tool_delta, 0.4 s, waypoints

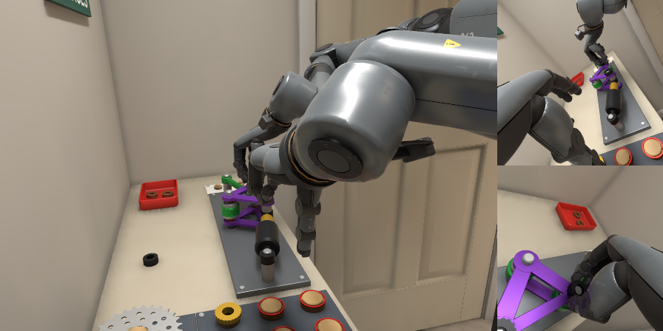R -7 291 799, 0 100 0, -76 0 64, 20, tips 15 25 123, 25 61 125, 6 62 124, -14 43 56. L 34 212 441, -12 94 31, 35 33 -87, 96, tips 17 13 122, 29 -106 123, 6 -108 124, -13 -40 67. Base. Camera 395, -2 31 95, 100 5 0

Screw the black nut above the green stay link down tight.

R500500500500500514481t512534487i499482493m500484493r500500500 L500500500t500500500i500501500m500500500r500500500 B500500500
